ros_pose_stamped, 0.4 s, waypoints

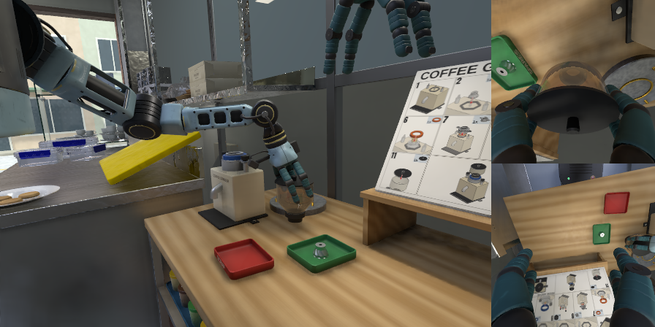R 565 -79 389, 0 0 -100, 0 100 0, 112, tips 19 -66 131, 19 66 131, -19 66 131, -19 -66 131. L 631 243 112, 33 -7 -94, 21 98 0, 89, tips 19 52 132, 19 -53 133, -19 -56 132, -19 56 132. Base. Camera 256 -387 324, 35 92 -18, 93 -36 -6
right_pose: {position: {x: 0.5648, y: -0.0785, z: 0.3889}, orientation: {x: 0.000, y: -1.000, z: 0.001, w: 0.001}}
right_gripper: {position: 0.1117}
right_thumb: {thumb_x: 0.0186, thumb_y: -0.0658, thumb_z: 0.1312}
right_index: {index_x: 0.0186, index_y: 0.0657, index_z: 0.1312}
right_middle: {middle_x: -0.0186, middle_y: 0.0657, middle_z: 0.1312}
right_ring: {ring_x: -0.0186, ring_y: -0.0657, ring_z: 0.1312}
left_pose: {position: {x: 0.6310, y: 0.2428, z: 0.1122}, orientation: {x: 0.106, y: 0.980, z: -0.018, w: 0.169}}
left_gripper: {position: 0.0892}
left_thumb: {thumb_x: 0.0188, thumb_y: 0.0523, thumb_z: 0.1324}
left_index: {index_x: 0.0186, index_y: -0.0531, index_z: 0.1328}
left_middle: {middle_x: -0.0186, middle_y: -0.0561, middle_z: 0.1321}
left_ring: {ring_x: -0.0186, ring_y: 0.0564, ring_z: 0.1321}
base: {forward: 0.0000, left: 0.0000, turn_left: 0.000}

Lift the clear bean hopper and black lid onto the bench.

right_pose: {position: {x: 0.5641, y: -0.0784, z: 0.3892}, orientation: {x: 0.000, y: -1.000, z: 0.002, w: 0.001}}
left_pose: {position: {x: 0.6305, y: 0.2421, z: 0.0868}, orientation: {x: 0.113, y: 0.978, z: -0.022, w: 0.172}}
left_gripper: {position: 0.0747}
left_thumb: {thumb_x: 0.0186, thumb_y: 0.0404, thumb_z: 0.1336}
left_index: {index_x: 0.0186, index_y: -0.0329, index_z: 0.1343}
left_middle: {middle_x: -0.0186, middle_y: -0.0308, middle_z: 0.1345}
left_ring: {ring_x: -0.0186, ring_y: 0.0308, ring_z: 0.1345}
base: {forward: -0.0001, left: 0.0000, turn_left: 0.000}
